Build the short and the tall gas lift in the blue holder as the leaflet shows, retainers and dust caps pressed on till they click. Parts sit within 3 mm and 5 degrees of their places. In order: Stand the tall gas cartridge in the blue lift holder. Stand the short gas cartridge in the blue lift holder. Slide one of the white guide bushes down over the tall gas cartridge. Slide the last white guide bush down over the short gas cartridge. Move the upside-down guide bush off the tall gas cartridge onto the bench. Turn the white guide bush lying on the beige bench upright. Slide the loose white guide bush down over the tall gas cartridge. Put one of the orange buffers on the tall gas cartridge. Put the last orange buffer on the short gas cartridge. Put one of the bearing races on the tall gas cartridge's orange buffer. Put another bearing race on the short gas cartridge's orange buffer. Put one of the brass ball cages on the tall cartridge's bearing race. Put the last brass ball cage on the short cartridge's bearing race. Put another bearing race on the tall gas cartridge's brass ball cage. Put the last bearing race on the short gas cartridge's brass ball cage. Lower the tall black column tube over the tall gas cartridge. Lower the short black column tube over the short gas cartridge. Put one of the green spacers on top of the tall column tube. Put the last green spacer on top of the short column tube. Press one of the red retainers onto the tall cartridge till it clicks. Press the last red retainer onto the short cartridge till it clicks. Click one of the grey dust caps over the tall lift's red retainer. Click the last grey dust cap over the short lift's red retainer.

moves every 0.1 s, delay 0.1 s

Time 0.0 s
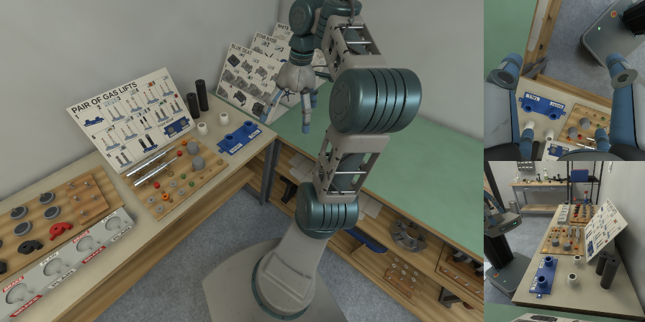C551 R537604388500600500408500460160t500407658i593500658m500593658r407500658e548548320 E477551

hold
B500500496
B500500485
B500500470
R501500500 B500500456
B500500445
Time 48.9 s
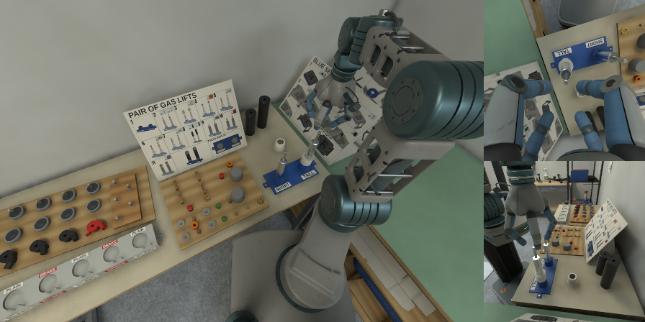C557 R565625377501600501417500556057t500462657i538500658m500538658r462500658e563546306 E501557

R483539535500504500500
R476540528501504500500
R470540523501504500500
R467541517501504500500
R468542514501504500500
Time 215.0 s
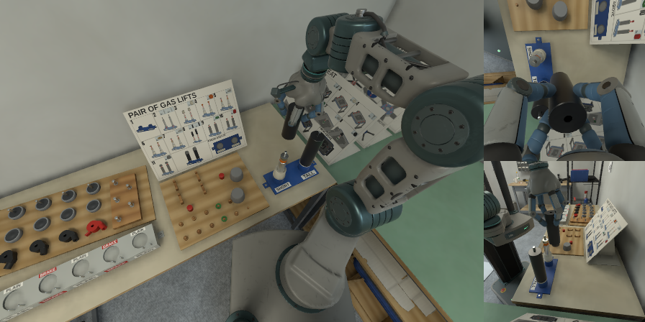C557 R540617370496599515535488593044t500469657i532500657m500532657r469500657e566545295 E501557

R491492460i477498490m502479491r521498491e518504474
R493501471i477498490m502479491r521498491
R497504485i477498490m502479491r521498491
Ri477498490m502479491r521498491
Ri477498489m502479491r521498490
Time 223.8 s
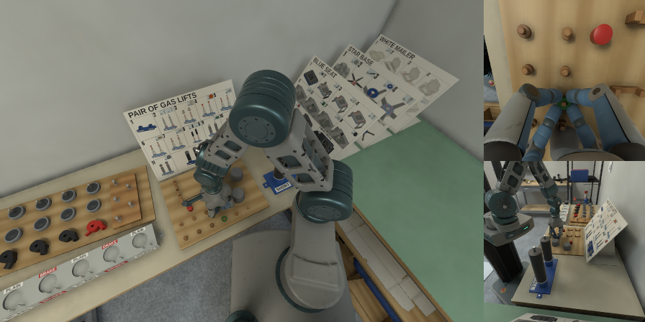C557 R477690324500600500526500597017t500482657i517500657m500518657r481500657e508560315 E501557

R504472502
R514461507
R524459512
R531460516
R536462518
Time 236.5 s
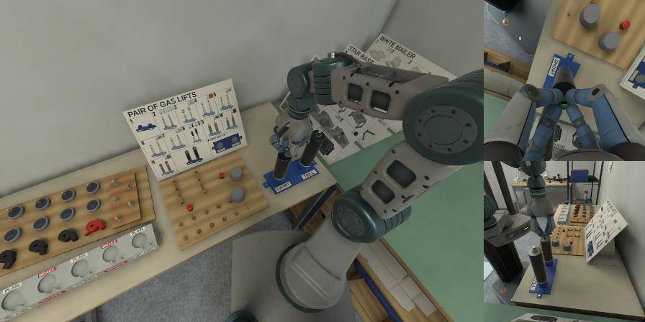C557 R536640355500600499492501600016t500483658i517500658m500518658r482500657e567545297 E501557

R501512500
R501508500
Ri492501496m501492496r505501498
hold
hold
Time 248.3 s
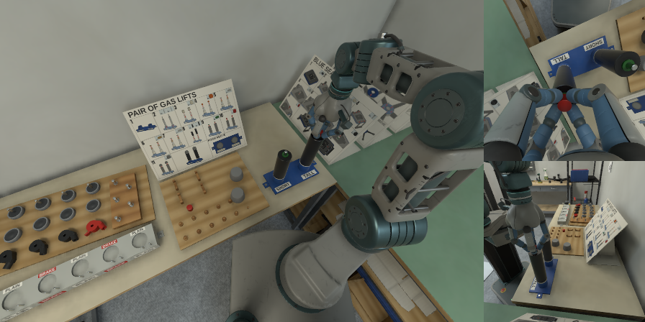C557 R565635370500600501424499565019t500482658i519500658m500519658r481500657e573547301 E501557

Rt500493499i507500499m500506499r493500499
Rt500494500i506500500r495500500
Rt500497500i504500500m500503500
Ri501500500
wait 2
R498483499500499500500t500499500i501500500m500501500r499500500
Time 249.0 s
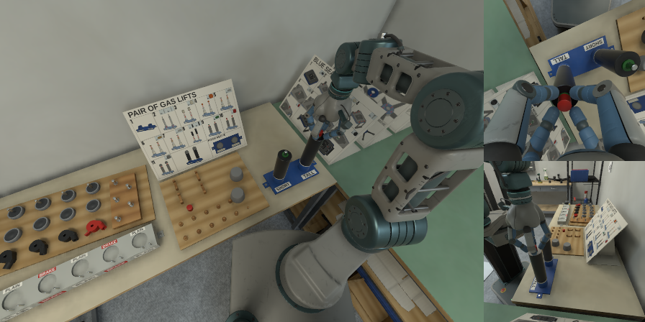C557 R565635370500600501424499565031t500475657i525500657m500525657r475500657e573547301 E501557

R493468497
R477473490500497500500
R460489484499495500500
R451503481499494500500
R450510480500493500500
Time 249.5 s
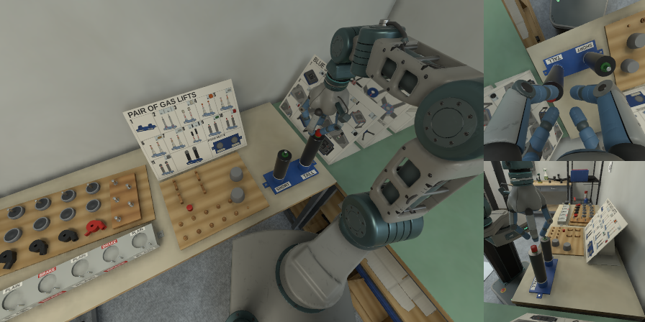C557 R556626366500600501421499561033t500474658i526500657m500526657r474500657e571546297 E501557

R451515479500493500500
R451517480499493500500
R451518480499493501500
R452519480500492501500
R453520480500492501500
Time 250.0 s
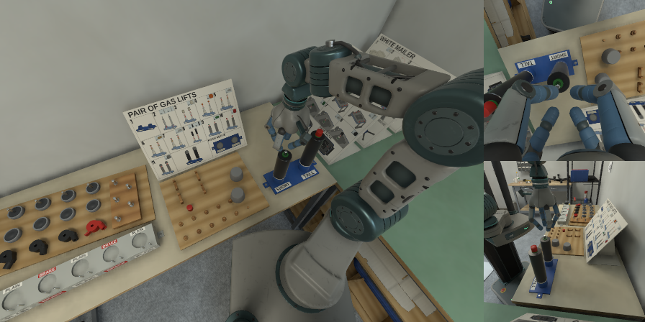C557 R530633355500600501414500551033t500474658i526500657m500526657r474500657e567545297 E501557

R453520481499492500500
R453521481499492500500
R453521481500492501500
R453521480500492501500
R453522480500492501500
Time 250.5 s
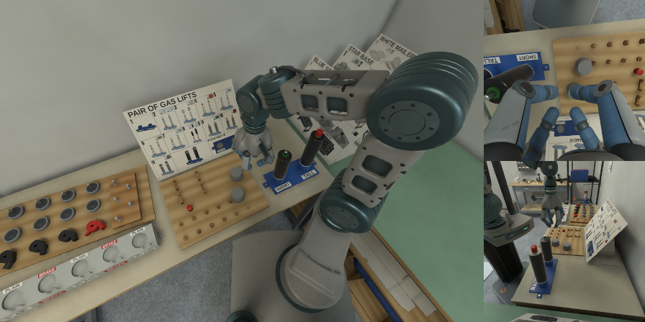C557 R505644345500600500407500538033t500474658i526500657m500526657r474500657e555546304 E501557

R453522481500493501500
R453522481500493500500
R454522481500492500500e460511509
R454523481500492501500
R455524481500493501500
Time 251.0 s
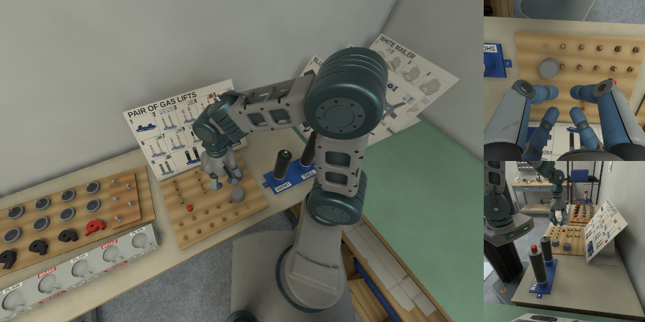C557 R480656334501600500403501524033t500474658i526500657m500526657r474500657e534549311 E501557

R454525482500493501500
R454526483500494501500
R458526483500494501500
R467525486500495501500
R477522491500496501500
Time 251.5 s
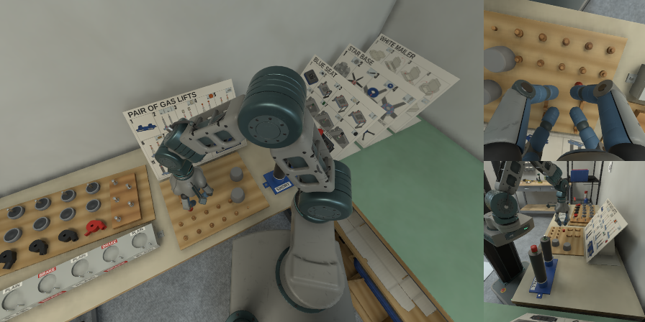C557 R454671323501600500401501511033t500474658i526500657m500526657r474500657e505559312 E501557

R488513496
hold
hold
hold
hold
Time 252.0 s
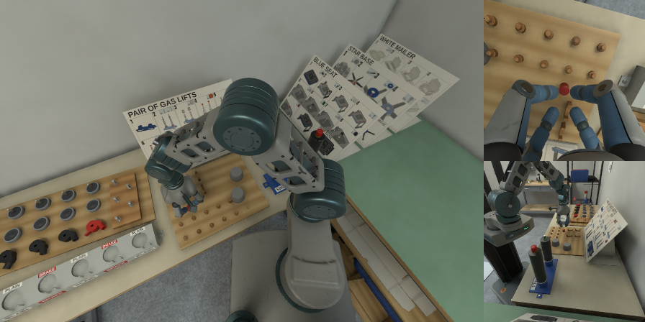C557 R450676321500600500400500509033t500474658i526500657m500526657r474500657e502561312 E501557

R501510500
R501520501
R500525501
R500523500
R501518500
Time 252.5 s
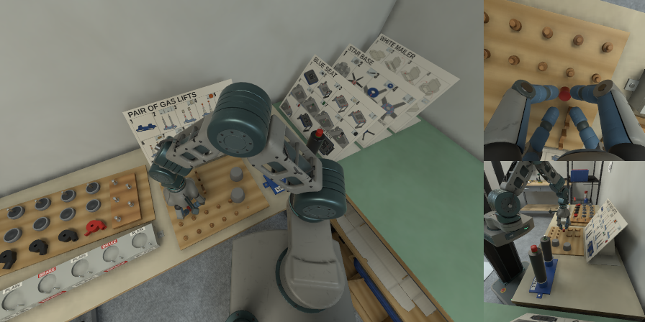C557 R450684322500600500400500509033t500474658i526500657m500526657r474500657e497566313 E501557

R501512500
R500506500
hold
R500500500
hold
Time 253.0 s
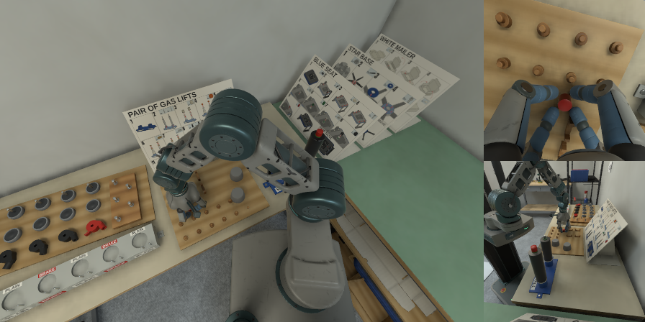C557 R450689322500600500400500509033t500474658i526500657m500526657r474500657e495568313 E501557

hold
Rt500505500i495500500m500495500r504500500
hold
Rt500505500i495500500m500495500r504500500
Rt500505500i495500500m500495500r504500500
Rt500505500i495500500m500495500r504500500
Rt500505500i495500500m500495500r504500500
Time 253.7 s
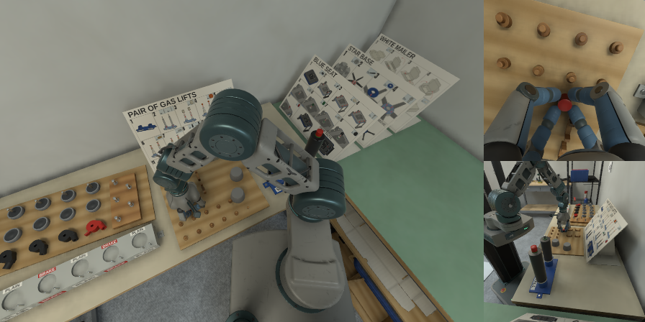C557 R450689322500600500400500509020t500481658i520500658m500520658r479500657e495568313 E501557

Rt500500499i500500499m500500499r504500501
Rt500505498i494500497m500493497r505500498
Rt500510494i485500492m500485492r513500493
Rt500514493i479500489m500479489r518500489
Rt500511495i484500492m500483492r515500492
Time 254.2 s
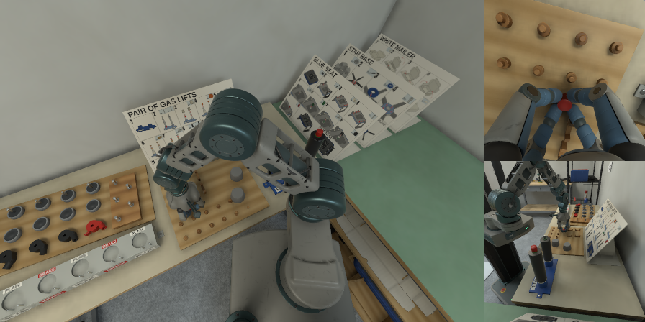C557 R450689322500600500400500509017t500483657i518500657m500519658r482500658e495568313 E501557

Rm500483491
hold
Rr514500493
hold
R501498500
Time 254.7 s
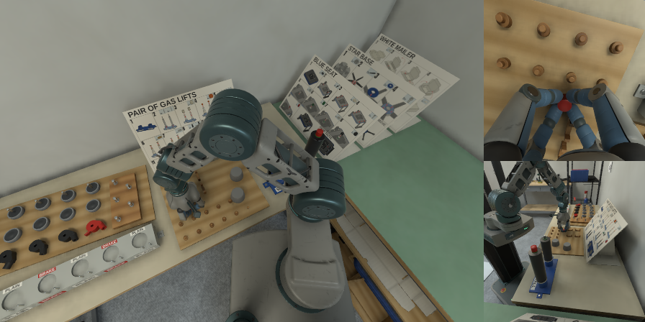C557 R450689322500600500400500509016t500483657i517500657m500518657r482500657e495568313 E501557

R504486502
R509473504
R522466508
R536465513t500511495i484500492m500483491r515500492
R543467516t500512493i481500490m500481489r517500490
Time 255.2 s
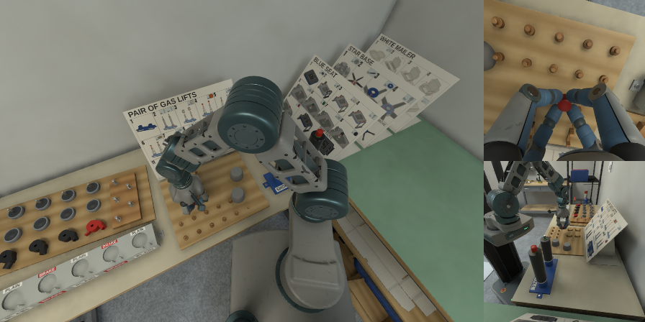C557 R457677324500600500400500509016t500483657i517500657m500518657r482500657e504561313 E501557

R545468517t500514493i479500489m500478488r519500489
R546470517t500514492i478500488m500477487r520500488
R546470517t500514493
R546471517
R546471517
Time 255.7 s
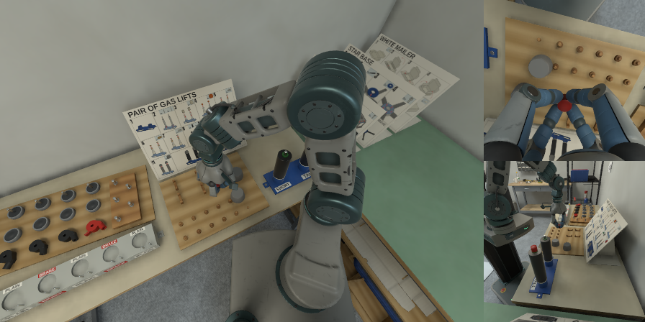C557 R483659334499600500400499509015t500484657i517500657m500518657r483500656e535549311 E501557

R547472517
R548472518
R547472518
R547473518
R548474518
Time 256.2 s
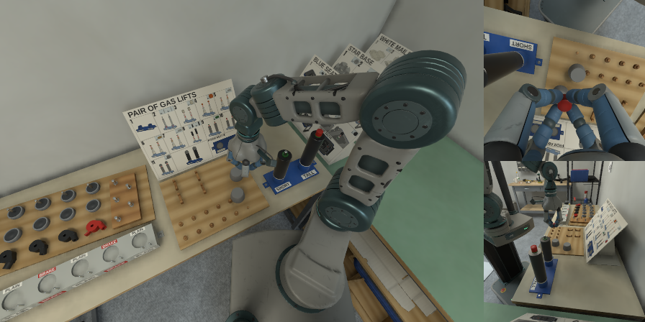C557 R508644344499600500400499509015t500484657i517500657m500518657r483500656e557545302 E501557

R548474518
R548475518
R547478518
R541487516
R531496513
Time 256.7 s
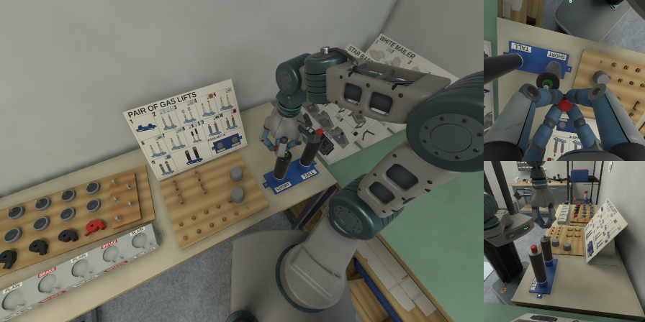C557 R532632353499600500400499509015t500484657i517500657m500518657r483500656e568545294 E501557

R517500507
Rt500511495i482500490m501481490r517500491
Rt500509496i485500492m501484492r514500493
Rm501484492
Rm501484492
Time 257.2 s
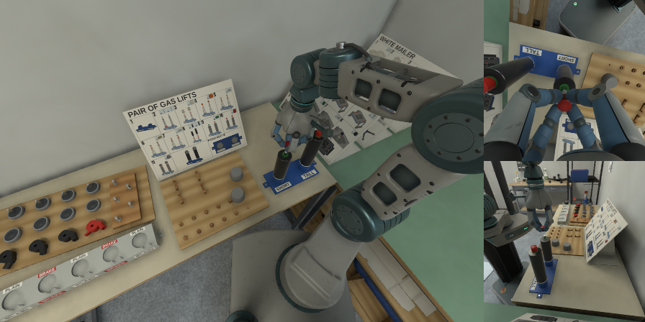C557 R537632355500600500400500509016t500483657i517500657m500518657r483500657e569545294 E501557

R500506501m501484492
R500515501
R500519501
R500516500
R500513500t500511495i483500491m501482491r516500491
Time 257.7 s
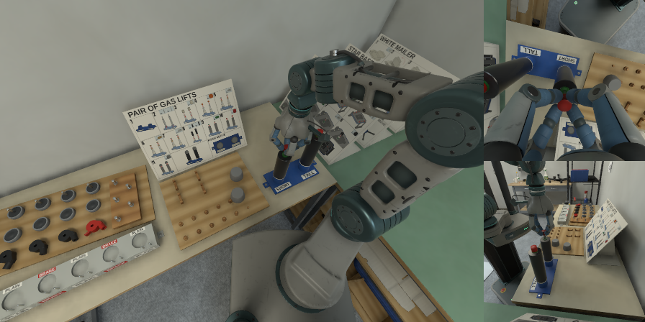C557 R537638355500600500400500509016t500483657i517500657m500518657r482500657e568545296 E501557

R500512500t500512494i481500490m501481490r517500490
R501512500m501481490
R501510500m501481490
R500507500m501481490
R500504500t500512494i481500489m501480489r518500490
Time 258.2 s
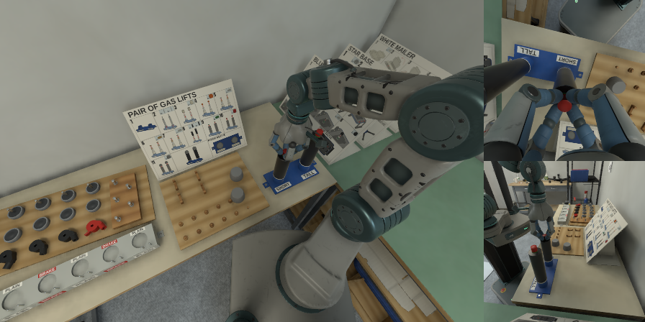C557 R537644355500600500400500509015t500484657i517500657m500518657r483500656e567545299 E501557

Rt500514493i478500488m501478488r520500489
Rm501478488
Rm501478488
Rm501478488
R500501500
R500498500
R500498500
hold
R500498500
hold
Rm501478487
Rt500507497i489500495m501488495r511500495
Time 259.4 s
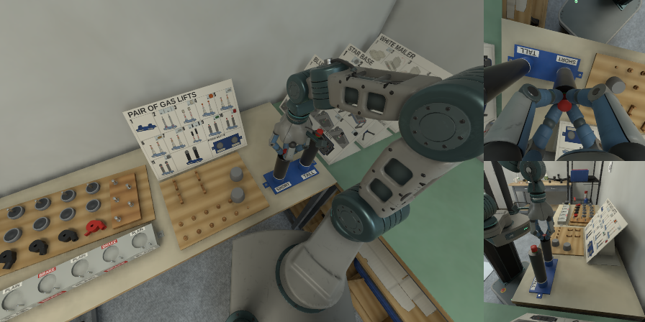C557 R537644355500600500400500509015t500484657i517500657m500518657r483500656e567545298 E501557

Rt500501500i500500499m500500501r500500499
Rt500498500i502500500m500502500r498500500
Rt500496500i504500500m500504500r496500500
Rt500494499i506500500m500505499r494500500
Rt500494499m500505499r494500500
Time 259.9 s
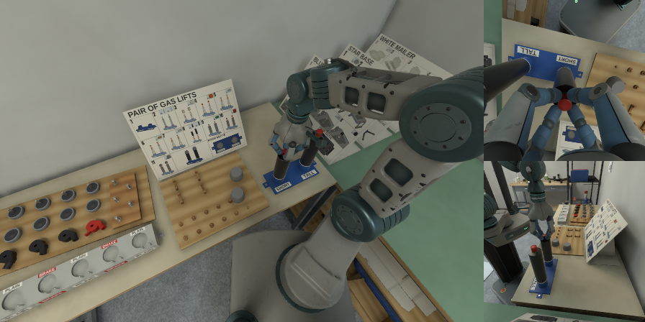C557 R537643355500600500400500509022t500480657i520500658m500521658r479500657e567545298 E501557

Rt500496500m500503500r497500501
hold
hold
hold
R500485500t500494500i506500500m500506500r494500500
R499470500t500482500i518500500m500518500r482500500
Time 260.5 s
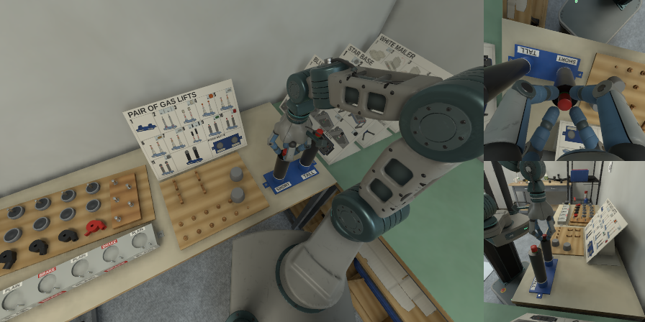C557 R537641355500600500400500509033t500474657i526500658m500526658r474500658e567545297 E501557

R491462501500501500500i518500500m500518500r482500500
R481465502500502500500t500488500
R469487503
R461512503500502499500
R459529504
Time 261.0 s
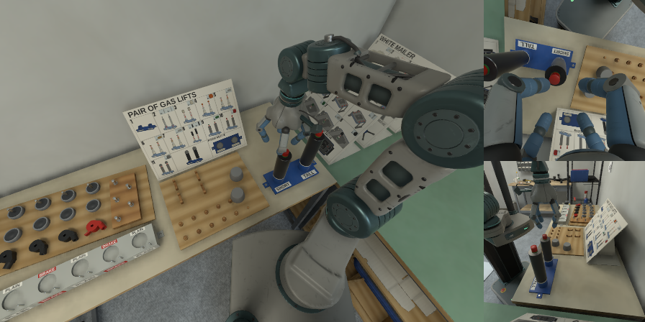C557 R525631356500600501401500512068t500457657i543500658m500543658r457500658e564545299 E501557

R462535503500502500500e477505527
R466537502500502501500
R468538502500502501500
R466540503
R467540503500501501500
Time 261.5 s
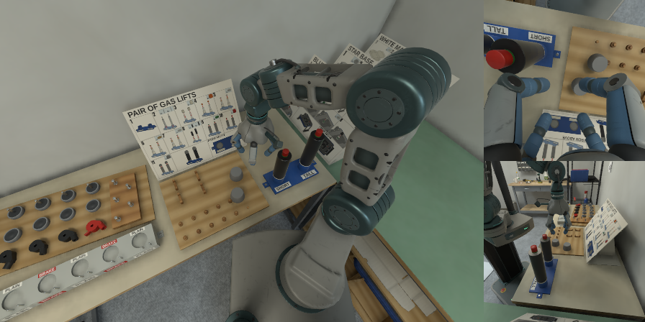C557 R506651357501600500401501515068t500457657i544500658m500544658r457500658e549549313 E501557

R470540502501502501500
R473540503501502501500
R479536502
R488528501500501501500
R495515500
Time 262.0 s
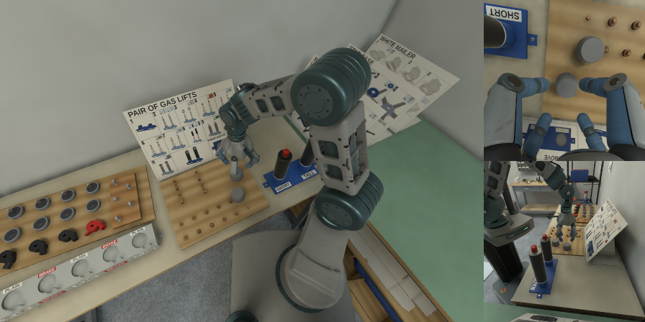C557 R494669358501600500401501517068t500457657i544500658m500544658r457500658e535555322 E501557

hold
R500500500
hold
hold
R500513500
R500527500
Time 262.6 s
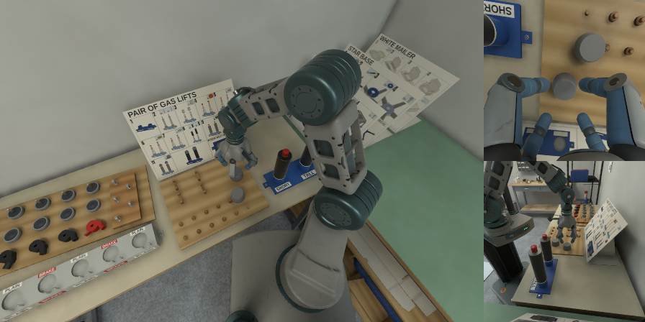C557 R493672358500600500402500518068t500457657i544500658m500544658r457500658e531557325 E501557

R500532501
R500529501501500500500
R500524500
R500518499
R500510500
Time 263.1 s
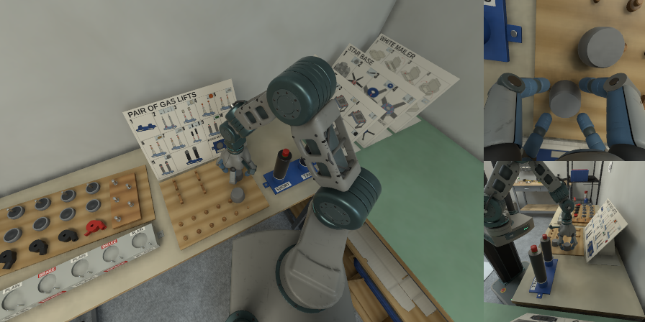C557 R493686359500600500402500518068t500457657i544500658m500544658r457500658e525563330 E501557

hold
hold
hold
Rt500505500i495500500m500494500r506500500
hold
Rt500505500i495500500m500494500
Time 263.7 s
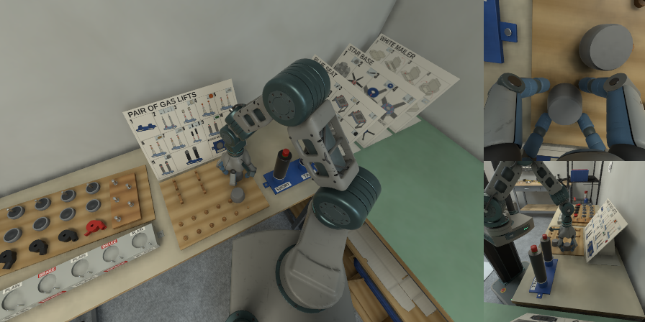C557 R493688359500600501402500518066t500457657i543500658m500543658r457500658e524564331 E501557

Rt500505500i495500500m500494500r506500500
Rt500505500i495500500m500494500r506500500
Rt500505500i495500500m500494500r506500500
Rt500501500i499500500m500498500r501500500
Rt500507497i488500495m500487495r512500495
Rt500515494i476500490m500476489r523500490
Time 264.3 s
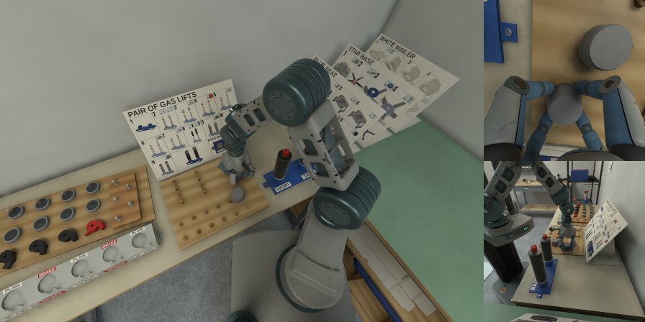C557 R493688359500600501402500518052t500464658i537500658m500535658r465500658e524564331 E501557

Rt500520491i468500485m500468484r531500485
Ri470500486m500469485
hold
hold
R500486500
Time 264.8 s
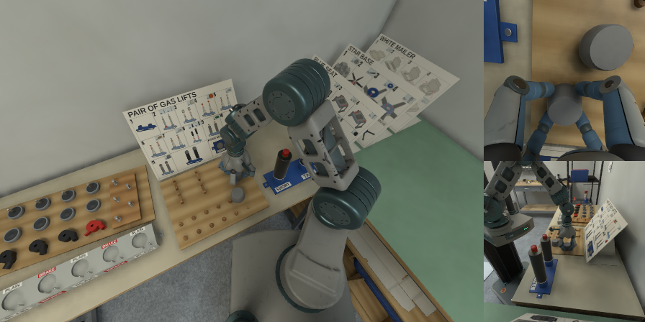C557 R493688359500600501402500518048t500466656i535500657m500534657r467500657e524564331 E501557

R501470500
R504457500
R507451500
R512449502
R517449503
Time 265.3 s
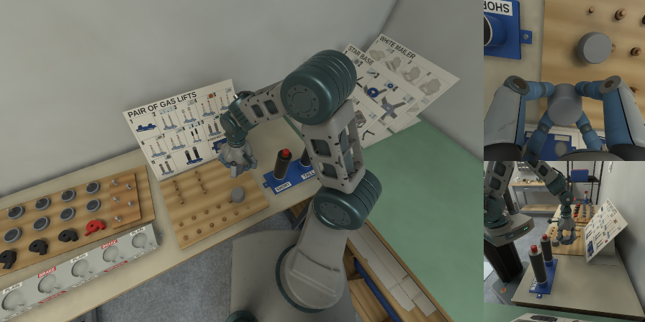C557 R495672359500600501402500518048t500466656i535500657m500534657r467500657e533556324 E501557

R523451504
R527454504
R532457505
R536460506
R540464506
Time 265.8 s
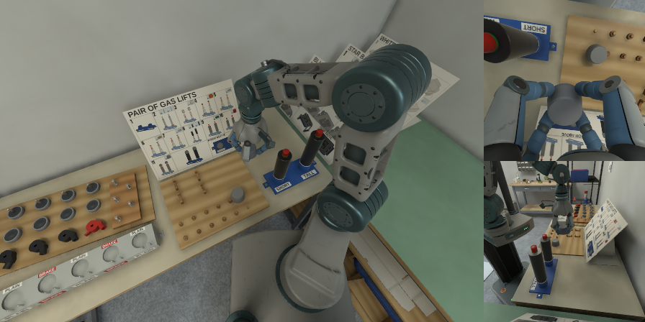C557 R507647361500600501402499518048t500466656i535500657m500534657r467500657e550548312 E501557

R542467507
R545469507
R546472508
R547474507
R548476508
